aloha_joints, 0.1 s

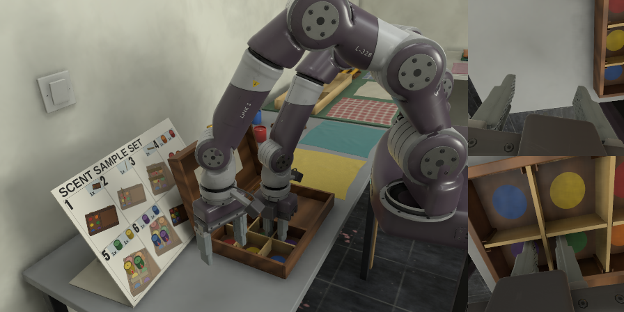R joints -47 45 24 82 -1 28 -33, 358 130 33, 1 0 -100, 99 -15 1, 26. L joints 21 20 28 100 1 31 -50, 405 322 134, 0 0 -100, -47 -88 0, 75. Torso joints 719. Base. Camera 113 870 650, 38 -81 -45, -92 -39 -6
[0.368, 0.353, 0.492, 1.747, 0.009, 0.546, -0.864, 0.80, -0.824, 0.785, 0.422, 1.439, -0.018, 0.485, -0.584, 0.28, 0.719, 0.000, 0.000, 0.000]

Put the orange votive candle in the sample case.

[0.368, 0.352, 0.492, 1.748, 0.009, 0.546, -0.864, 0.80, -0.822, 0.774, 0.421, 1.445, -0.017, 0.489, -0.587, 0.28, 0.719, 0.000, 0.000, 0.000]
